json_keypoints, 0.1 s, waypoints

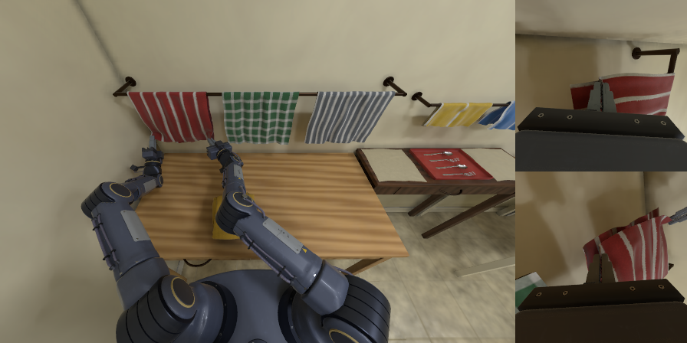R 739 240 1046, 80 60 -2, -59 79 18, 2. L 743 528 1055, 90 17 41, -40 -11 91, 2. Base. Head 0 49. Camera 53 3 1598, 66 0 -75, 0 -100 0
{"right": {"points": [643.3, 168.4, 1047.5, 745.9, 231.5, 1043.6, 733.0, 248.8, 1047.6]}, "left": {"points": [635.5, 507.2, 1006.0, 738.7, 526.8, 1065.1, 747.3, 529.2, 1045.1]}, "base": [0.0, 0.0, 0.000], "head": [0.000, 0.851]}

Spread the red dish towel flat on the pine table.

{"right": {"points": [618.0, 176.3, 1065.6, 724.2, 232.2, 1056.2, 714.4, 248.3, 1062.8]}, "left": {"points": [609.4, 499.8, 1028.1, 716.0, 524.9, 1078.1, 722.2, 527.9, 1059.4]}, "base": [0.0, 0.7, 0.000], "head": [-0.002, 0.851]}
